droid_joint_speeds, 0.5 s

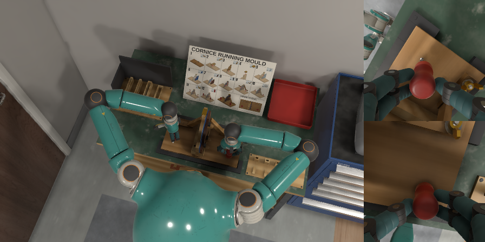R joints 100 59 -71 131 89 -89 167, 364 -112 78, 1 -2 -100, 29 -96 2, 23, tips 0 -21 145, 12 20 146, -12 19 146. L joints 125 75 -97 133 -79 71 113, 372 164 111, 0 -2 -100, 85 53 -1, 24, tips 0 20 145, 12 -21 146, -12 -20 146. Torso joints 414. Base. Camera -292 -128 1718, 41 15 -90, 28 -96 -3

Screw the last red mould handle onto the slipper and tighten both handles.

[0.00, 0.00, 0.00, 0.00, 0.00, 0.00, 0.00, 0.93, 0.000, 0.000, 0.000, 0.000, 0.000, 0.000, 0.000, 0.000, 0.000, -0.04, 0.02, -0.02, 0.05, -0.06, -0.03, 0.03, 0.93, 0.000, 0.000, 0.000, 0.000, 0.000, 0.000, 0.000, 0.000, 0.000, 0.000, 0.000, 0.000, 0.000]
